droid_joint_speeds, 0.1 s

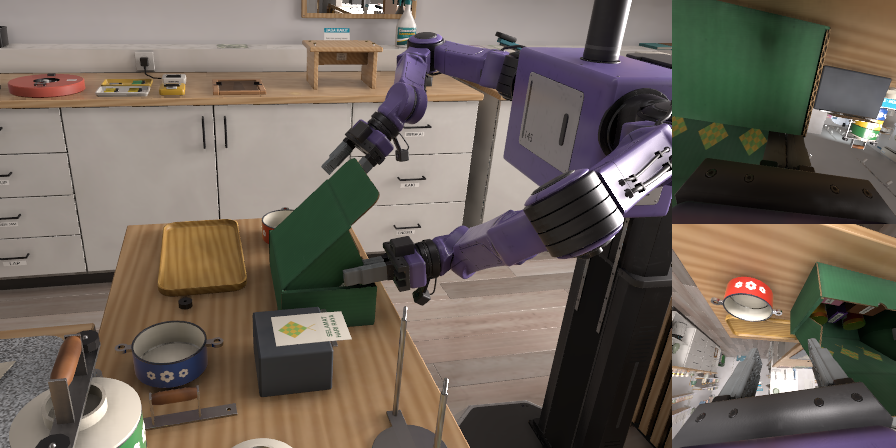R joints 99 64 72 136 -121 -70 82, 500 -152 176, 71 19 -68, -38 91 -14, 65. L joints 85 38 50 121 -164 -110 159, 525 141 101, 99 4 -14, -4 100 1, 6. Torso joints 747. Base. Camera 704 1001 603, -16 -89 -42, -99 16 3

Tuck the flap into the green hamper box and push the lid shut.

[0.31, -0.23, 0.21, -0.54, 1.63, -0.31, -1.69, 0.30, 0.01, 0.01, 0.01, 0.02, 0.01, -0.01, -0.01, 0.96, -0.006, 0.000, 0.000, 0.00]
